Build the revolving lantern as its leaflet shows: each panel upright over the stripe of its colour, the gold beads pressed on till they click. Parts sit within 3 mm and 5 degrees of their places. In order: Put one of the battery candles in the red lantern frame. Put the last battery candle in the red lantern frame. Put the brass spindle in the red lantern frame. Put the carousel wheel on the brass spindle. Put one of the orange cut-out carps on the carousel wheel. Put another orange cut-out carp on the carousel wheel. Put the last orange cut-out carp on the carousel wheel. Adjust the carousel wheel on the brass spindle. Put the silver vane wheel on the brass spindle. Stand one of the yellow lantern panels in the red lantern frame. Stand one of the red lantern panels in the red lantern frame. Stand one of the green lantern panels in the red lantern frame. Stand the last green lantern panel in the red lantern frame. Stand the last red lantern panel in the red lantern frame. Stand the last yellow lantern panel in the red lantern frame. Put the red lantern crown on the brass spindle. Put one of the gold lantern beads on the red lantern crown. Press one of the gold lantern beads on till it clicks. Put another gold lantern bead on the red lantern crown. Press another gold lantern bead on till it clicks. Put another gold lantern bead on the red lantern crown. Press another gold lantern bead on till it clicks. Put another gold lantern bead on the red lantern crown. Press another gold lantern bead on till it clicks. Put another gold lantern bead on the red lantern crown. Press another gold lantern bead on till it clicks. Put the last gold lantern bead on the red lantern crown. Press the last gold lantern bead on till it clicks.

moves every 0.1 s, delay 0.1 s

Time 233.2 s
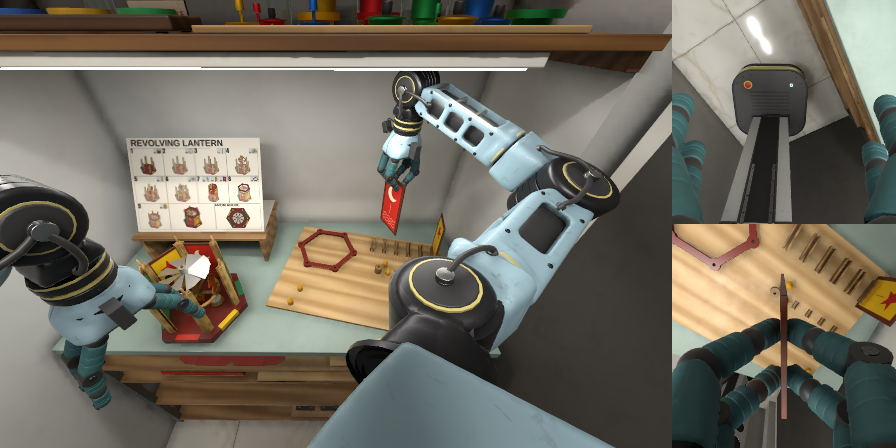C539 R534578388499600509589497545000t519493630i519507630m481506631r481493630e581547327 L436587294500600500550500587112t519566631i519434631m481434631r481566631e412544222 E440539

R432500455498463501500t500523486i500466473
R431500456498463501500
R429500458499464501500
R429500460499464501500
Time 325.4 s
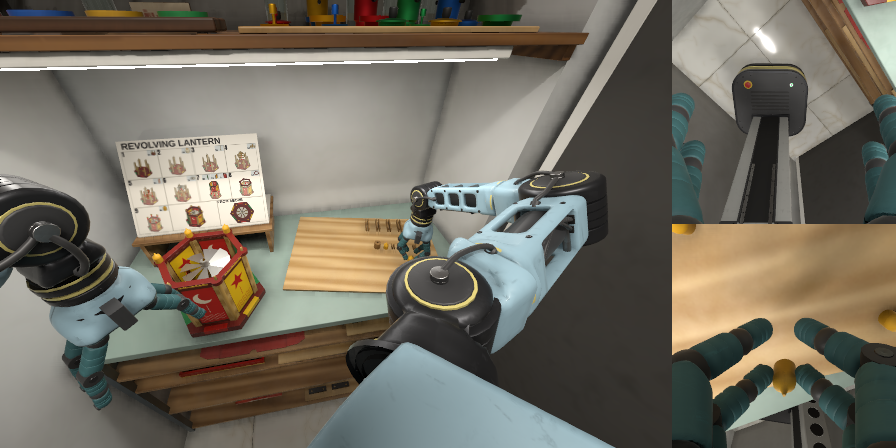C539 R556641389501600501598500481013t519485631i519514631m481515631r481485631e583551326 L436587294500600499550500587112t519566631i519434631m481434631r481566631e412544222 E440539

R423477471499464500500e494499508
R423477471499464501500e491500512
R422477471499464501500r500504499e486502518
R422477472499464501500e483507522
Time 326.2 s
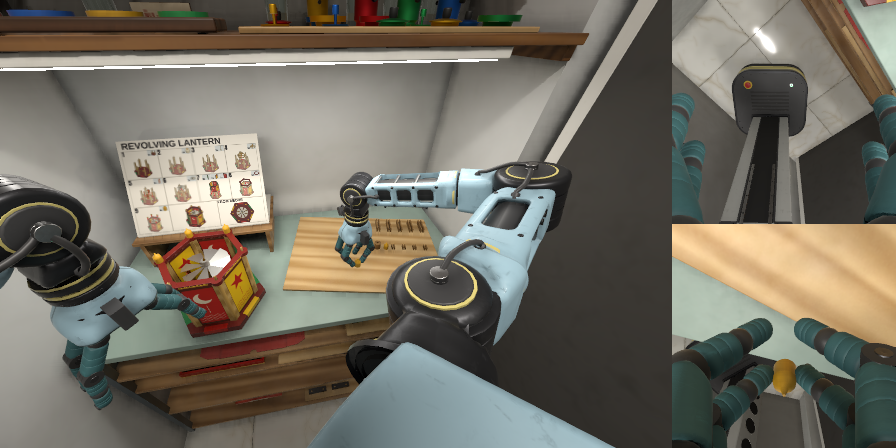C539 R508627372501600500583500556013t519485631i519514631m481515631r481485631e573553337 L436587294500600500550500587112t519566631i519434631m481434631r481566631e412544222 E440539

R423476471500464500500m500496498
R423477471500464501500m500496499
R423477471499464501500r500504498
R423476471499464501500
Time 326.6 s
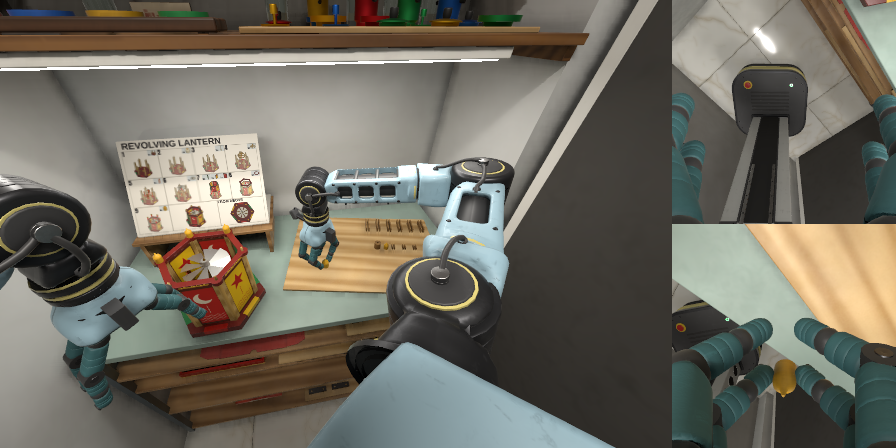C539 R484620364501600500556499583013t519485631i519514631m481515631r481485631e558557348 L436587294500600500550500587112t519566631i519434631m481434631r481566631e413544222 E440539

R423476472499464501500
R423476471500464501500
R423476471500464501500r500504499
R423476471500464501500e422499507
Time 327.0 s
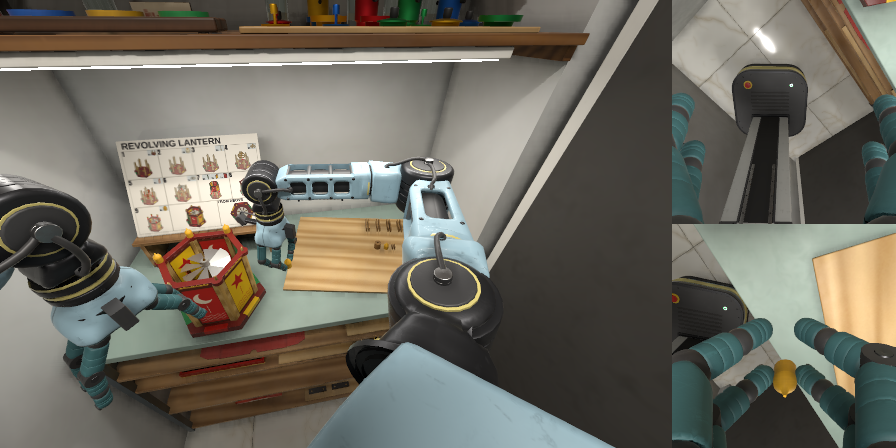C539 R460613355501600499520500598013t519485631i519514631m481515631r481485631e536560354 L436587294500600500550500587112t519566631i519434631m481434631r481566631e413544222 E440539

R423477471500465501500
R423478471500464501500
R423480471501464501500m500495499
R422486470501464501500
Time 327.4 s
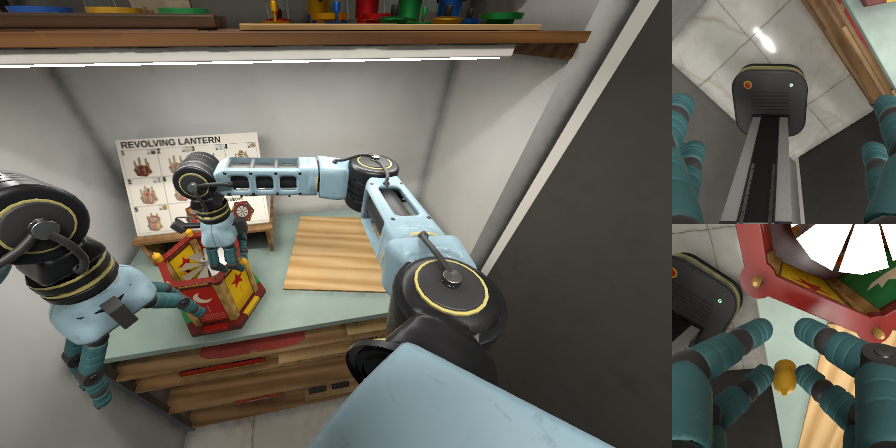C539 R436605347501600499482501598013t519485631i519514631m481515631r481485631e512557353 L436586294500600500550500587112t519566631i519434631m481434631r481566631e413543222 E440539

R422493471501464501500
R427499472501466501500
R434502475501469501500
R449505480501475501500
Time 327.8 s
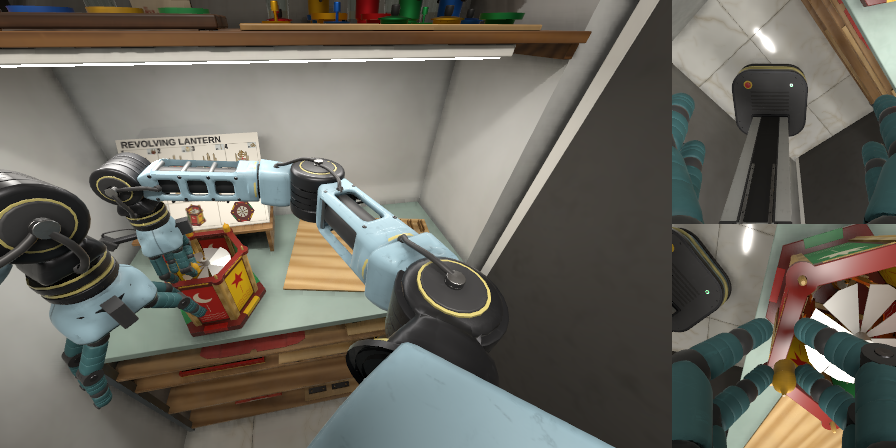C539 R413604339502600499447502585013t519485631i519514631m481515631r481485631e489556343 L436586294500600500550500587112t519566631i519434631m481434631r481566631e413543222 E440539

R463508486501482502500
R479507492
R490505497500495502500
hold
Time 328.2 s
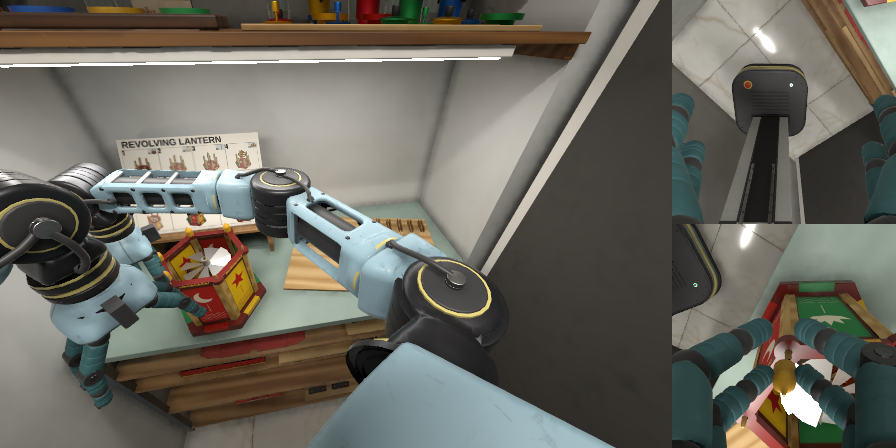C539 R404606335501600500434501575013t519485631i519514631m481515631r481485631e480556336 L436586294500600500550500587112t519566631i519434631m481434631r481566631e414543222 E440539

hold
Rr500505499
hold
hold
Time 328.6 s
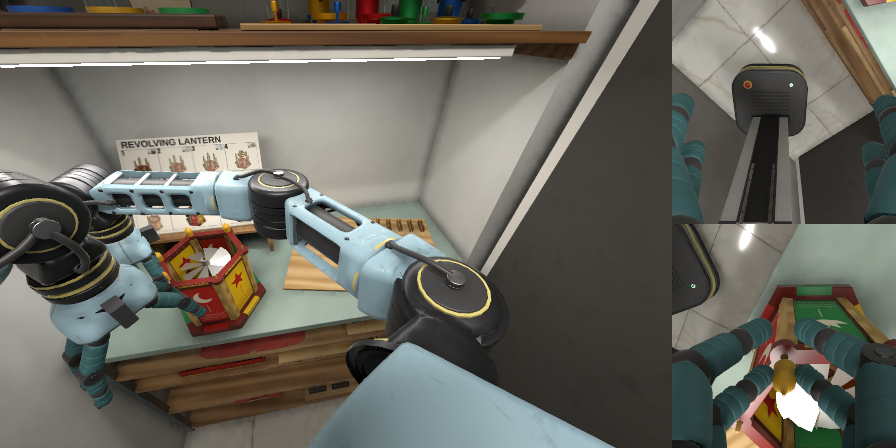C539 R403606335500600499434501575013t519485631i519514631m481515631r481485631e480556336 L436586294500600500550500587112t519566631i519434631m481434631r481566631e413543222 E440539

hold
hold
R502499499r500505498
hold
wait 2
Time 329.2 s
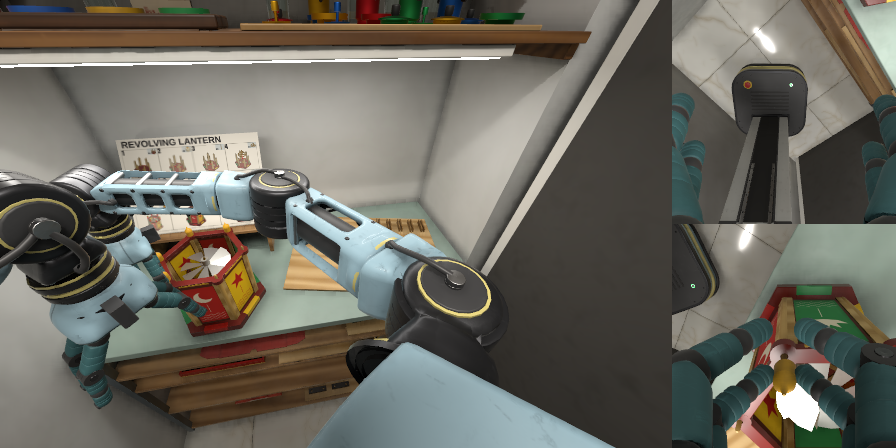C539 R403606335500600499434501575013t519485631i519514631m481515631r481485631e480556336 L436586294500600500550500587112t519566631i519434631m481434631r481566631e413543222 E440539

R501502499501500499500
R502505499
R502507499
R501508499
R501508499
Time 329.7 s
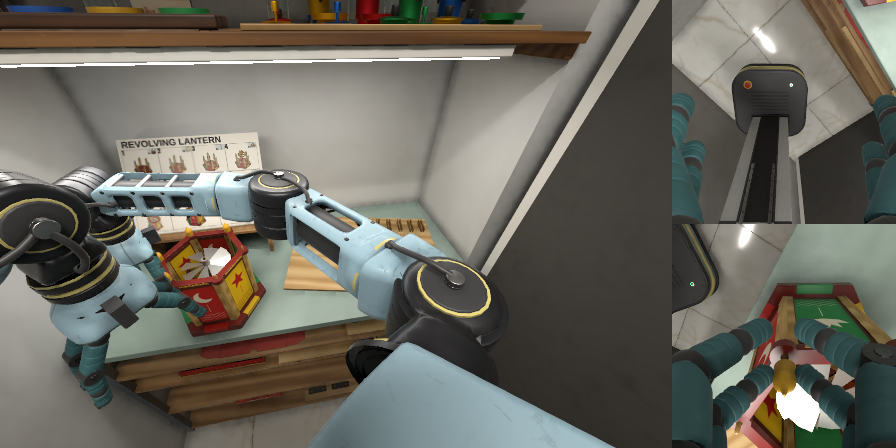C539 R404608336501600500434501575013t519485631i519514631m481515631r481485631e480557336 L436586294500600500550500587112t519566631i519434631m481434631r481566631e413543222 E440539

R501508499t500495500i500505500m500500499r500500498
R501506499m500501499r500499498
Rm500502499r500498498
Rm500502499r500498499
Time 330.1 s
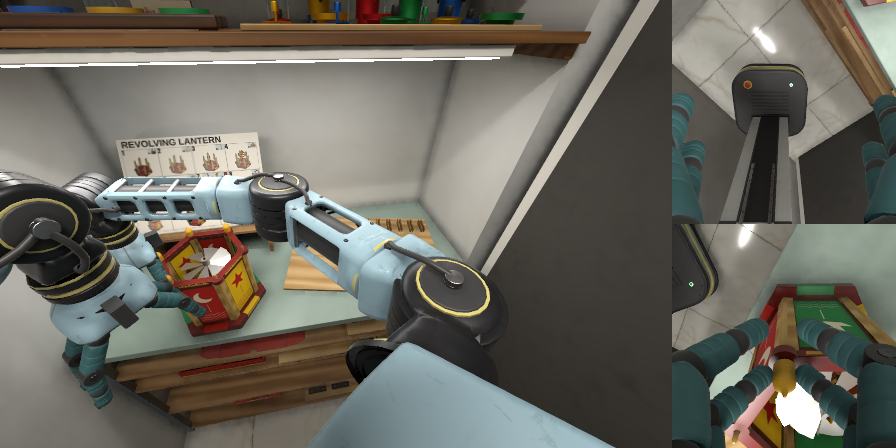C539 R403610336501600500434501575021t519481631i519518631m481516631r481484630e480558336 L436586294500600500550500587112t519566631i519434631m481434631r481566631e413543222 E440539

R501498499m500503500r500498500
R502490499r500498501
R502483499501500501500t500505500i500496500m500497501r500501502
R502483499m500497501
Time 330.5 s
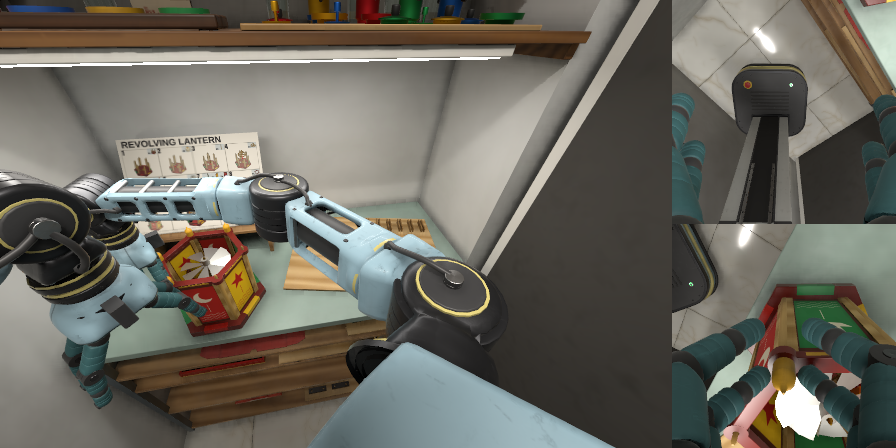C539 R404609336501600500434501575023t519480631i519519631m481518630r481482630e480557336 L436586294500600500550500587112t519566631i519434631m481434631r481566631e413543222 E440539

Rt500505500i500496500m500496500r500503501
Rt500505500i500496500m500495500r500505500
Rt500505500i500496500m500495500r500505500
Rt500504500i500496500r500505500
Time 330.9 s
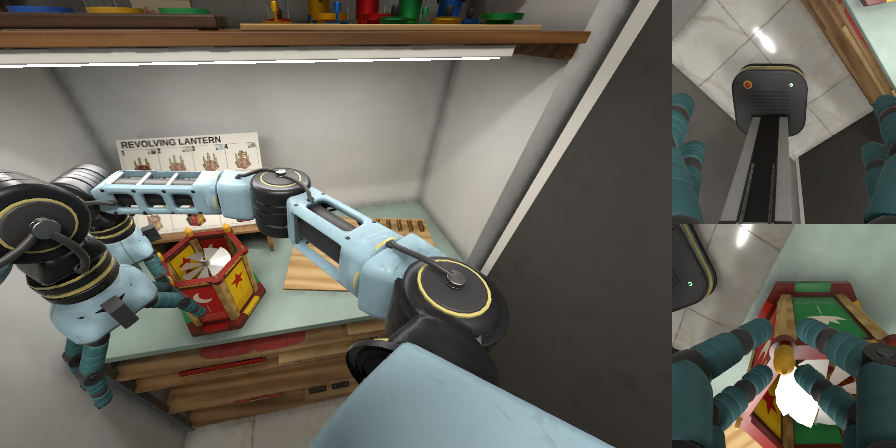C539 R404606336500600501434500575011t519487631i519514631m481514631r481485631e480556336 L436586294500600500550500587112t519566631i519434631m481434631r481566631e413543222 E440539

Rt500501500i500498500m500499500r500502500
Rt500505498i500493497m500493497r500508497
Rt500501500i500498500m500498500r500502500
R501503499t500504499i500494498m500494498r500507498
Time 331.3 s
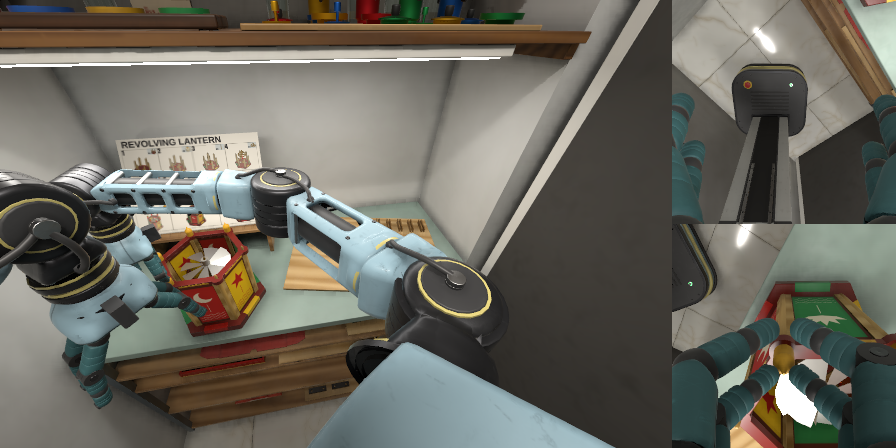C539 R404606336500600501434500575002t519491630i519510630m481509630r481491630e480556336 L436586294500600500550500587112t519566631i519434631m481434631r481566631e413543222 E440539

R501507499t500507497i500490496m500489495r500511495
R501511499t500499501i500501501m500502501r500499501
R501514499t500497501r500497502
R500517499m500503502
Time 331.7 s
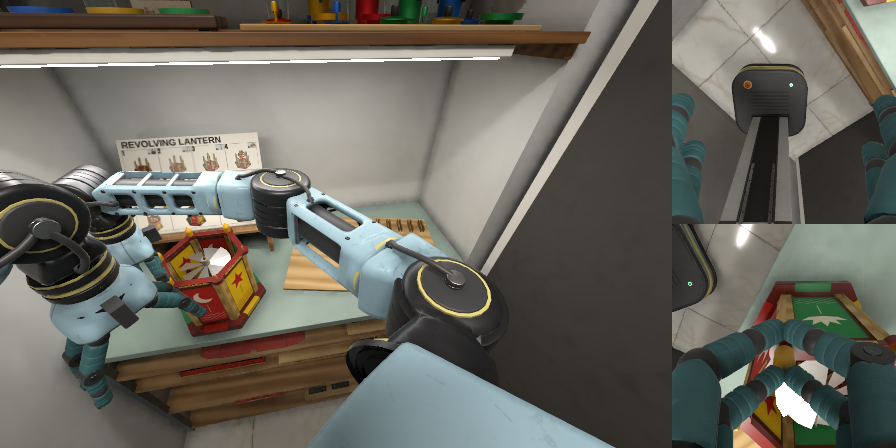C539 R404607336500600501434499575000t519493630i519507630m481509630r481492630e480557337 L436586294500600500550500587112t519566631i519434631m481434631r481566631e413543223 E440539

R500517499r500498501
R500517499m500501502
R499515499r500498502
R499506500r500497502
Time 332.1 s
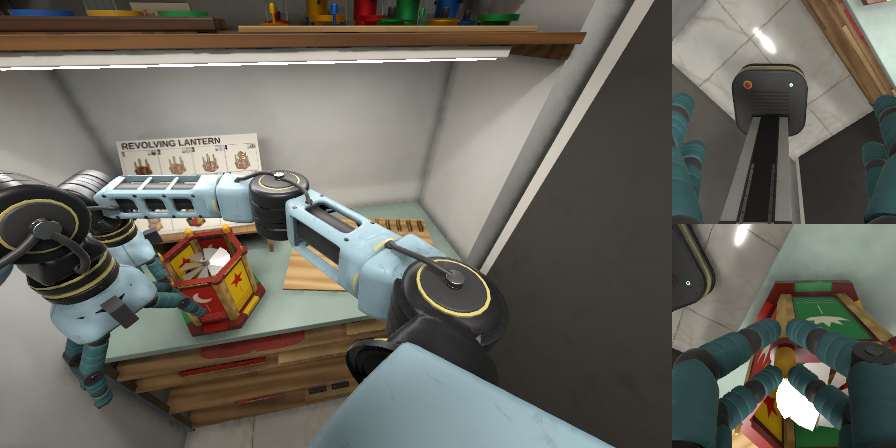C539 R403608337500600502434499575002t519491631i519509631m481510630r481491630e478557337 L436587295500600500550500587112t519566631i519434631m481434631r481566631e412544223 E440539

R499497500t500493500i500507500m500508502r500490502
R499495499t500490500i500510500m500513502r500485502
R500495499m500514502r500484502
R502494498499500501500m500508500r500488501
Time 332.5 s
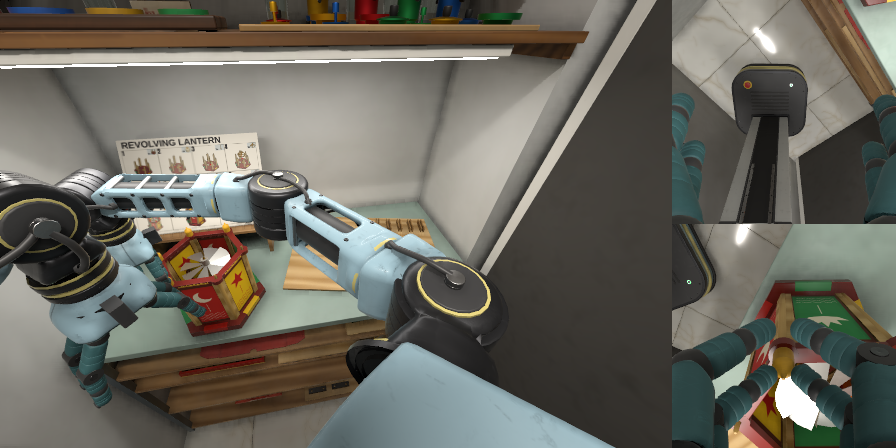C539 R403608336501600501434500575016t519483631i519516631m481518632r481482632e480557336 L436587294500600500550500587112t519566631i519434631m481434631r481566631e414543222 E440539

R503495497m500501499r500499499
Rm500497499r500504499
R501500499
R500508499
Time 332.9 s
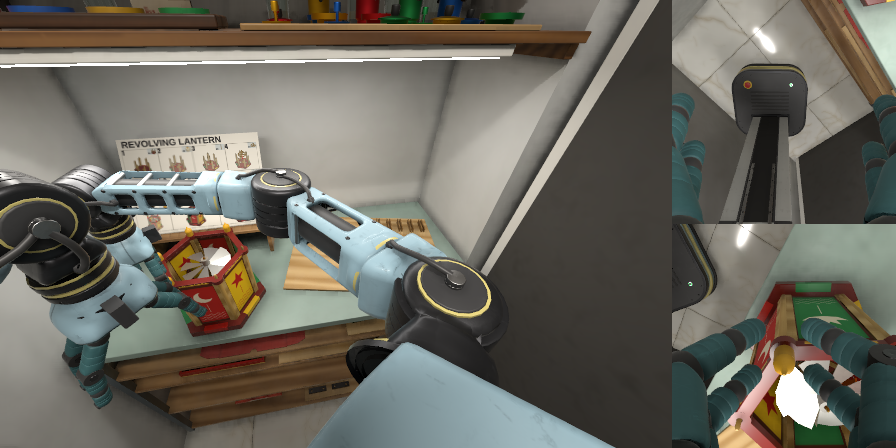C539 R404606336500600501434500575022t519481631i519519631m481521631r481478631e480557336 L436586294500600500550500587112t519566631i519434631m481434631r481566631e413543222 E440539

R500515499r500502500
R501514499
hold
hold
